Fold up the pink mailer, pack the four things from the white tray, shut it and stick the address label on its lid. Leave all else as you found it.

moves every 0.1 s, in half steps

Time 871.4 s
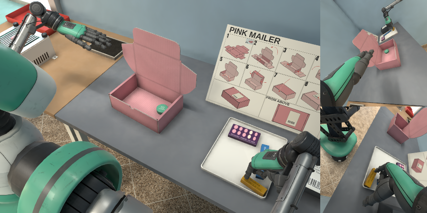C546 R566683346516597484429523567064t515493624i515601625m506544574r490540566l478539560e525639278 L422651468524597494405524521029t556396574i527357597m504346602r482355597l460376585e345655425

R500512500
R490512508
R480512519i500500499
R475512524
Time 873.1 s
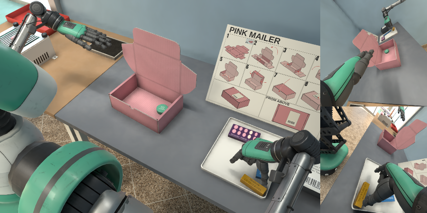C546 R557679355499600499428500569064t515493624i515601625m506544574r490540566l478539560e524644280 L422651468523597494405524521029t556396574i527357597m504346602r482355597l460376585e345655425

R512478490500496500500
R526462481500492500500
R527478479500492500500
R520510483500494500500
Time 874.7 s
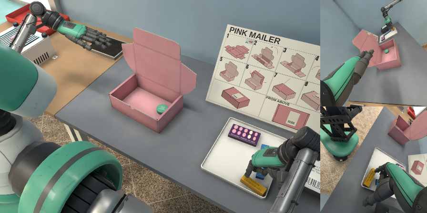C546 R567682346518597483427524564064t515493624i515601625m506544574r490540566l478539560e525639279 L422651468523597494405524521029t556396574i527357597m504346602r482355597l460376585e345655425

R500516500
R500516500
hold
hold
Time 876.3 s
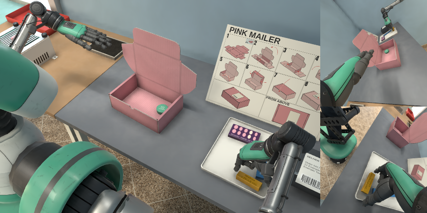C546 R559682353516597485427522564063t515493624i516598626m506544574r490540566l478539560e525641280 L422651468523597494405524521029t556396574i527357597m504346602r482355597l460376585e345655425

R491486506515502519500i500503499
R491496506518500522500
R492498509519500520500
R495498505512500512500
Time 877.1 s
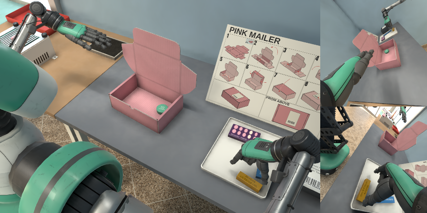C546 R557679355499600500425500566063t515493624i516598626m506544574r490540566l478539560e524644281 L422651468523597494405524521029t556396574i527357597m504346602r482355597l460376585e345655425

R510490490
R520482483
R515484487
R505494495
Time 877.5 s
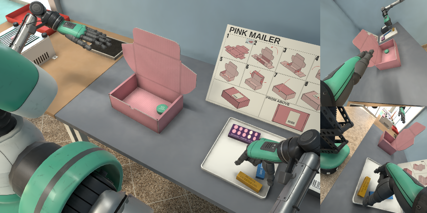C546 R559677353499600500425500566063t515493624i516598626m506544574r490540566l478539560e525643281 L422651468523597494405524521029t556396574i527357597m504346602r482355597l460376585e345655425

hold
hold
R507504493490500490500
R515506485481500480500
R518506483480500476500
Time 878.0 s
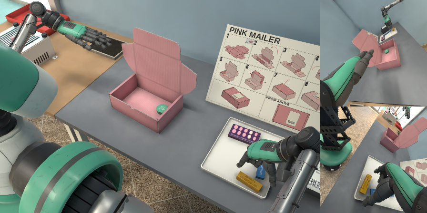C546 R561678351506600493426509566063t515493624i516598626m506544574r490540566l478539560e525641280 L422651468523597494405524521029t556396574i527357597m504346602r482355597l460376585e345655425

R515508487483502480500
R510514490488502488500
R505520495491500492500
R501522496
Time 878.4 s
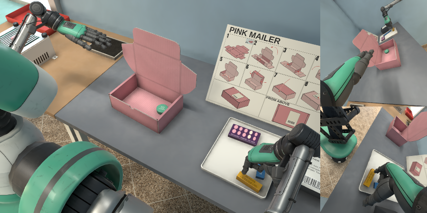C546 R564680349516597483428523565063t515493624i516598626m506544574r490540566l478539560e525640280 L422651468523597494405524521029t556396574i527357597m504346602r482355597l460376585e345655425

R500520500
R500518500
R500514500
R498512500i499504499
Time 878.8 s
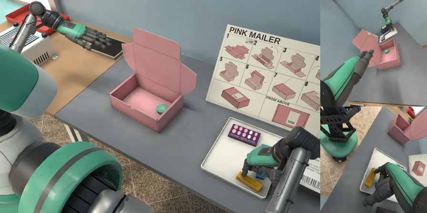C546 R564683349517597483428524565062t515493624i515597626m506544574r490540566l478539560e525640280 L422651468524597495405524521029t556396574i527357597m504346602r482355597l460376585e345655425

hold
Ri500505498
Ri500506498
Ri500506498
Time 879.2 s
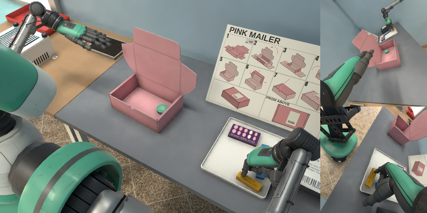C546 R564683348516597484428523565063t515493624i515597626m506544574r490540566l478539560e525641279 L422651468524597494405524521029t556396574i527357597m504346602r482355597l460376585e345655425

Ri500507497
Ri500508497
R495512505
R488512512i500509496
R482510517i500508496
R480510517i501508496
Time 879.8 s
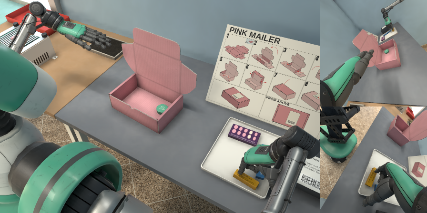C546 R562684351516597484428523565064t515493624i515599626m506544574r490540566l478539560e525641280 L422651468524597494405524521029t556396574i527357597m504346602r482355597l460376585e345655425

R483510513i501509496
R488508510i501510495
R490490508500500500500i501510495
R495474507504500503500i501509496
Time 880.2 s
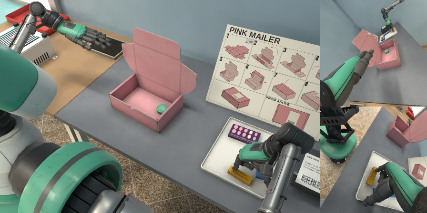C546 R559683353516597484427522565066t515493624i515605624m506544574r490540566l478539560e525642280 L422651468523597494405524521029t556396574i527357597m504346602r482355597l460376585e345655425

R495472507510500510500i500504498
R490484508515502517500i500497501
R488496508518502522500i500494502
R488498508519500520500e496510499
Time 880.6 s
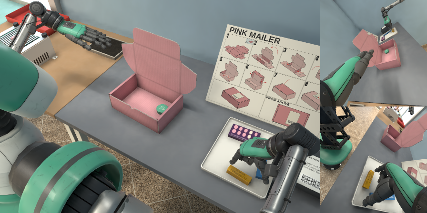C546 R557679355505600494426508567064t515493624i515601625m506544574r490540566l478539560e524643281 L422651468524597494405524521029t556396574i527357597m504346602r482355597l460376585e345655425

R493498505512500512500
hold
hold
hold
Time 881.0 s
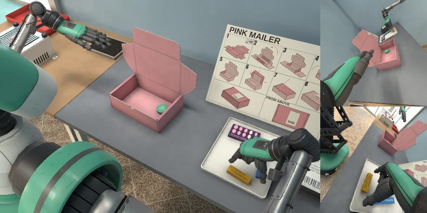C546 R556679356500600499426500567063t515493624i515598626m506544574r490540566l478539560e524644280 L422651468523597494405524521029t556396574i527357597m504346602r482355597l460376585e345655425

R492522511500494500500
R482542519500488500500
R485546515500490500500
R493534507
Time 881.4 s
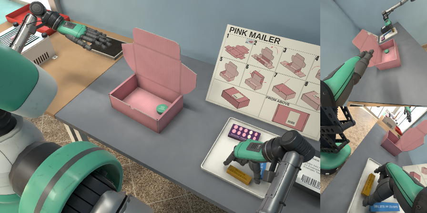C546 R553687359500600499422500563063t515493624i515598626m506544574r490540566l478539560e524647283 L422651468523597494405524521029t556396574i527357597m504346602r482355597l460376585e345655425

R498526502
R498522500
R498514500
R500506500
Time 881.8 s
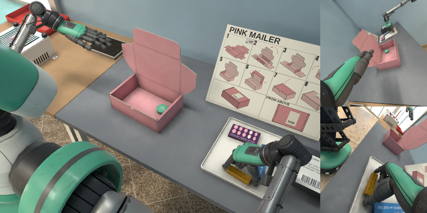C546 R553691359500600499422500563063t515493624i515598626m506544574r490540566l478539560e523649283 L422651468523597494405524521029t556396574i527357597m504346602r482355597l460376585e345655425

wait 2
Rt500503500i500501499
Rt500505500i500499499
hold
Rt500504500
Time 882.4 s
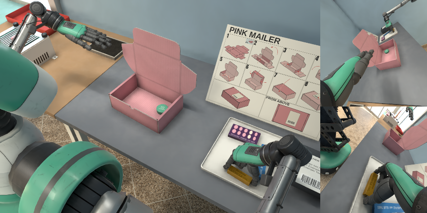C546 R553691359500600499422500563056t515498625i516594627m506544574r490540566l478539560e523649283 L422651468523597494405524521029t556396574i527357597m504346602r482355597l460376585e345655425

Rt500504500
Rt500504500
Rt500501500i500508498
Rt500505501i500502500
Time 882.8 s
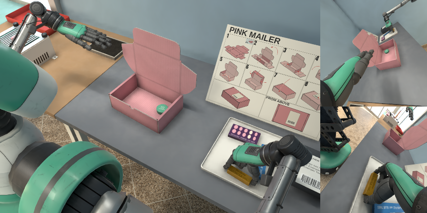C546 R553691359500600499422500563054t515501624i515596627m506544574r490540566l478539560e523649283 L422651468523597494405524521029t556396574i527357597m504346602r482355597l460376585e345655425

Rt500512501i500494501m500500497r500500497l501501498
Rt500518500i500485502
Ri500486502m500500497r500500497l501501497
Rt500514499i500487501m500500497r500500497l501500497
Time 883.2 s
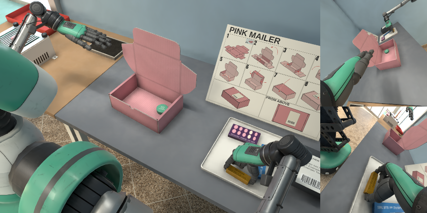C546 R553691359500600499422500563047t515507625i515593627m506544571r490540563l479540557e523649283 L422651468523597494405524521029t556396574i527357597m504346602r482355597l460376585e345655425

Rt501515499i500487501m500500497
Rm500500497r500500497l500500498
Rm500500497r500500497l500500498
Rm500500497l500500498
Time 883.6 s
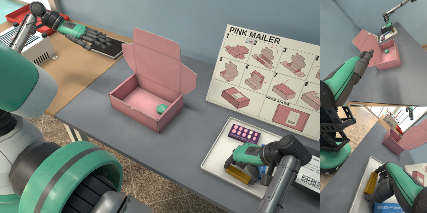C546 R553691359500600499422500563046t515507625i515592627m506544567r490540559l479540554e523649283 L422651468523597494405524521029t556396574i527357597m504346602r482355597l460376585e345655425

Rm500500497r500501497l500501498
hold
R500498500m500501497l500501498
R500494500
R500486500r500501499l500501499
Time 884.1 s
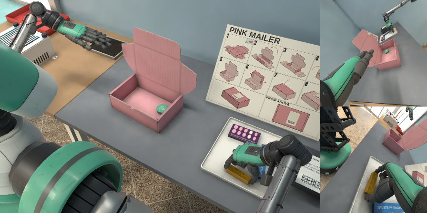C546 R553690359500600499422500563046t515507625i515592627m506545563r490541557l478541552e523649283 L422651468523597494405524521029t556396574i527357597m504346602r482355597l460376585e345655425

R500472500
R500458500
R500442500t500515499i501488501r499502499
R500438500
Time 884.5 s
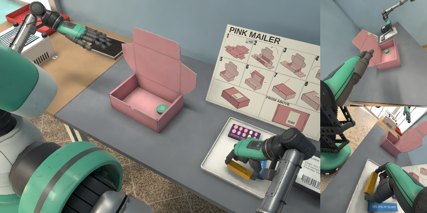C546 R553684359500600499422500563046t515507625i515592627m506545563r490542556l478541551e524646283 L422651468523597494405524521029t556396574i527357597m504346602r482355597l460376585e345655425

R500458500
R500484500
hold
hold
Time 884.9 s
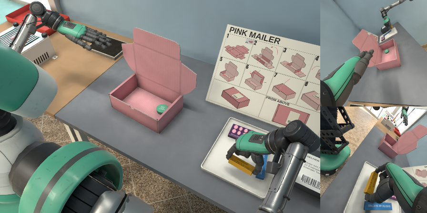C546 R553677359500600499422500563046t515507625i515592627m506545563r490543556l478542551e525645283 L422651468523597494405524521029t556396574i527357597m504346602r482355597l460376585e345655425

R468468526
R437440553
R415444571500498500500
R408468576
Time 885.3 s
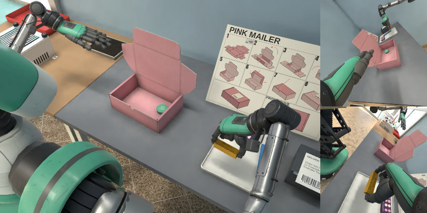C546 R543668368500600499422501562046t515507625i515592627m506545563r490543556l478542551e526646288 L422651468523597495405524521029t556396574i527357597m504346602r482355597l460376585e345655425

R405486579
R405494577
R403498579502498502500
R403498579
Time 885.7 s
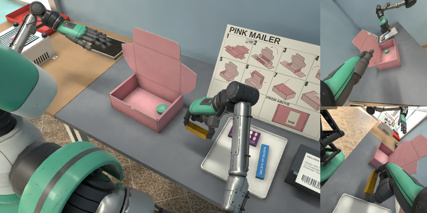C546 R520667387499600499421500561046t515507625i515592627m506545563r490543556l478542551e525652299 L422651468523597495405524521029t556396574i527357597m504346602r482355597l460376585e345655425

R403498579
R403498579
R403496579502498500500
R403496579
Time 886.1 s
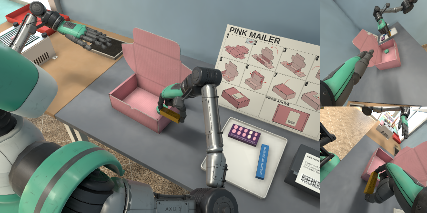C546 R502666401499600499421500561046t515507625i515592627m506545563r490543556l478542551e522656316 L422651468523597495405524521029t556396574i527357597m504346602r482355597l460376585e345655425

R403498579
R403498579
R403498579
R405500579502498498500t502514500
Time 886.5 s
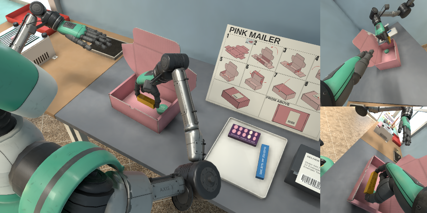C546 R479666420499600498420500560046t515507625i516592627m506545563r490543556l478542551e516657334 L422651468523597495405524521029t556396574i527357597m504346602r482355597l460376585e345655425

R405506577
R411516572
R437552551
R466586526
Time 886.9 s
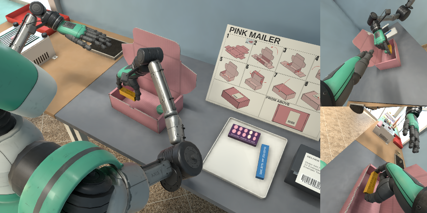C546 R464670433500600499420501560046t516507625i516592627m506545563r490543556l478542551e506657348 L422651468523597494405524521029t556396574i527357597m504346602r482355597l460376585e345655425

R491592506
R498572500
R502550498
R500536498
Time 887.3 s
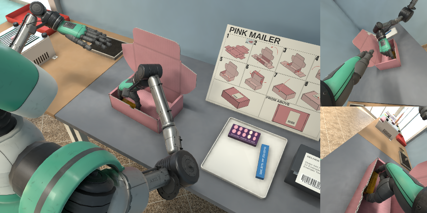C546 R463687434500600499420500560046t516507625i516592627m506545563r490543556l478542551e504663345 L422651468523597494405524521029t556396574i527357597m504346602r482355597l460376585e345655425

R500526498
R500520500
R502512500
hold
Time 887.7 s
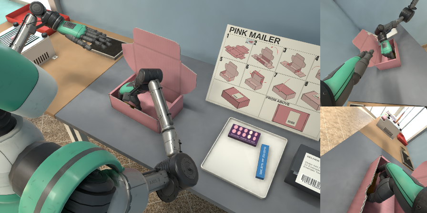C546 R463690434500600499420500560046t516507625i516592627m506545563r490543556l478542551e503664344 L422651468523597494405524521029t556396574i527357597m504346602r482355597l460376585e345655425

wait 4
R500498498
hold
hold
hold
Rt500507500i500494501
Rt500499500i500499500
Ri500501500
Rt500499500i500501500
Rt500499500i500502500
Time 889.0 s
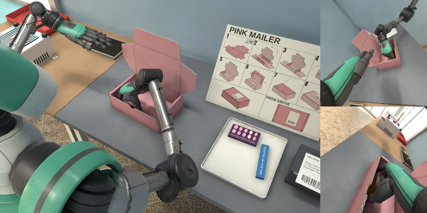C546 R463690433500600499420500560050t516505625i515594627m506545563r490543556l478542551e503665344 L422651468523597494405524521029t556396574i527357597m504346602r482355597l460376585e345655425

hold
Rt500499500
hold
hold
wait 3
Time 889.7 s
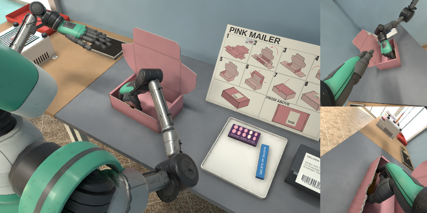C546 R463690434500600499420500560051t516504625i515595627m506545563r490543556l478542551e503665344 L422651468523597494405524521029t556396574i527357597m504346602r482355597l460376585e345655425

R500492500
R500480500
R500460500
R500448500t500494500i500502500m500499505r500498504l500499502
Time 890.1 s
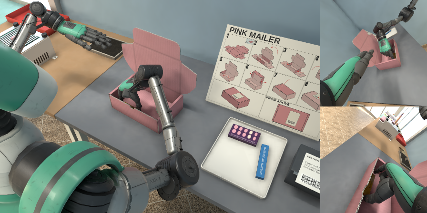C546 R463685434500600499420500560051t516504625i515595627m506545563r490543556l478542551e504663345 L422651468523597494405524521029t556396574i527357597m504346602r482355597l460376585e345655425

R500462500t500493500m500499506r500499503l501498505
R500486500i500501499m500500506r500498507l500499504
Ri500501499m500500506r500500504
Rt500499500i500503499m500500505r500500504l501498503
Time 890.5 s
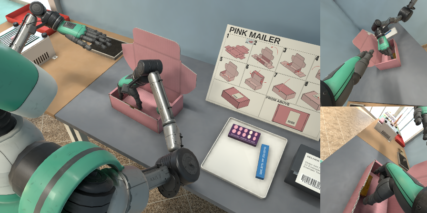C546 R463681434500600499420500560057t516497625i515593627m506544571r490541562l478540556e504662346 L422651468523597494405524521029t556396574i527357597m504346602r482355597l460376585e345655425

R500492498t500501499i500506498m500499505r500499504l501499504
R502450498t500503499i500504498e512476512
R511408494500502500500i500504498
R543414476501516496500t499503500
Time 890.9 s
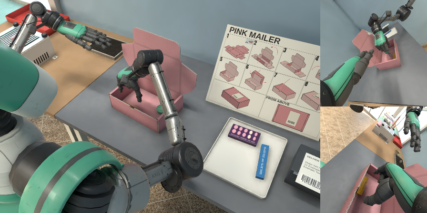C546 R465669433500600500421500561054t516499624i516593627m506543574r490540566l478539559e506657348 L422651468523597494405524521029t556396574i527357597m504346602r482355597l460376585e345655425

R576448454502532492500
R599478440502540490500
R606490437500544488500t500503500i500507498
R606496439500546488500t501509501i500501500m500500498r500500499l500500499
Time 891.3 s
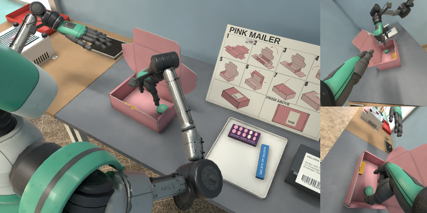C546 R485664421508600500443504582052t515502624i516594627m506543574r490540566l478539559e517656335 L422651468523597494405524521029t556396574i527357597m504346602r482355597l460376585e345655425

R604496439500546488500t501500500i499504498m500501500r501500500l501500500
R604496439501544486500t500498500
R606496439501544486500i500503498m500500501r500500501
R606496439502544488500
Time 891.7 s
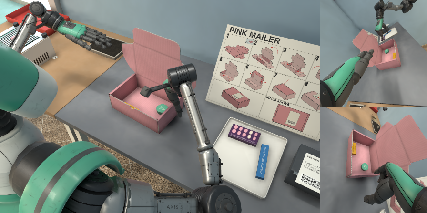C546 R508664408516599498473507596051t515502625i515593627m506544574r490540566l479539559e524654316 L422651468524597494405524521029t556396574i527357597m504346602r482355597l460376585e345655425

R605496441502546488500i500504498
R609502452501546486500i500504498
R613508465501546486500t500505500i500503499m500500499r500500499
R617518484501546486500t500512501i500496501m500500497r500500497l500500498
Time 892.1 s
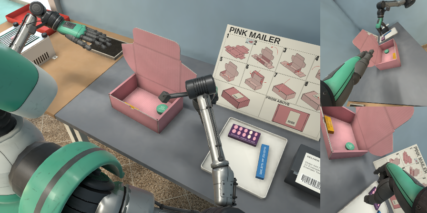C546 R528664399522597493502506600051t515502625i515593627m506543574r490540566l479539559e527649302 L422651468524597494405524521029t556396574i527357597m504346602r482355597l460376585e345655425

R618522499503546486500t500519500i500489501l500500497
R619526505503544486500t500495500i500506498m500500501r500500501l500500501
R615530504501544486500l500500502
R601548505500538488500i500509497
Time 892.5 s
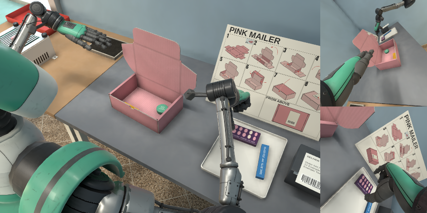C546 R556671398528595485539503592050t515504625i515595626m506543574r490540566l479539559e527649302 L422651468523597494405524521029t556396574i527357597m504346602r482355597l460376585e345655425

R577560505502530490500i500500499
R542544502501516494500i500497500
R514518501501506496500t500506500i500495501m500500499r500500499l500500499
Rt500500499i500498500m499500500r500501500l501500500
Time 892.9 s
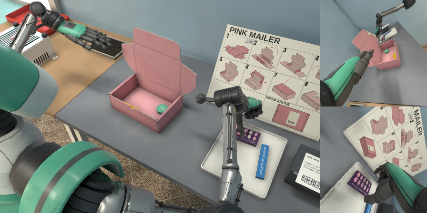C546 R564678398529594483549501587049t515504625i515592626m506544574r490540566l479539559e526652304 L422651468523597494405524521029t556396574i527357597m504346602r482355597l460376585e345655425

Rt500503500i500496500m500500499r500500499
R498500502t500497499i500501499m500500501r500500501l500500501
Rt500498500
R500500502
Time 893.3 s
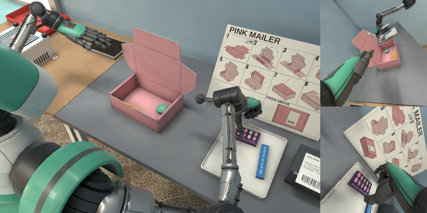C546 R564678399530594483548501588050t515502624i515592625m506543575r490540567l479539560e526652304 L422651468523597494405524521029t556396574i527357597m504346602r482355597l460376585e345655425

R500500502
Rr500500499
hold
R498500500
hold
R499504496493500505500
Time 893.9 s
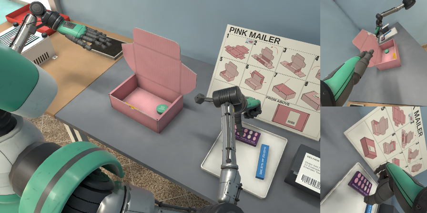C546 R564678399529594482548501588051t515501624i515592625m506544575r490540566l478539560e525652304 L422651468523597494405524521029t556396574i527357597m504346602r482355597l460376585e345655425

R497508485482502511500
R494512480475504513500
R494512480475502513500
R495512485481502513500
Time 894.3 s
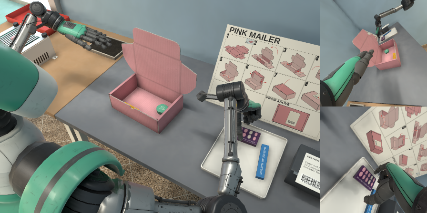C546 R563681395520592467549520585051t515501624i515592625m506544575r490540566l478539560e526651309 L422651468523597494405524521029t556396574i527357597m504346602r482355597l460376585e345655425

R496518489486502508500
R497522495
R500522498
R500518500500500500500
